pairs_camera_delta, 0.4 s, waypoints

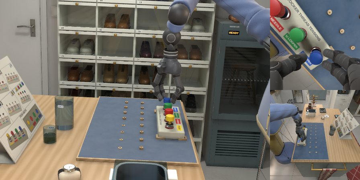R 142 31 1698, -4 96 29, -73 -22 64, 35, tips 0 -30 176, 15 28 177, -15 28 178. Camera 610, 4 -96 -29

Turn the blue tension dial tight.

position x=+0 y=+0 z=+1 rotation rx=+0.7 ry=-19.6 rz=-5.9 grip=-8 thumb thumb_x=+0 thumb_y=+4 thumb_z=+0 index index_x=+0 index_y=-4 index_z=+0 middle middle_x=+0 middle_y=-4 middle_z=+0
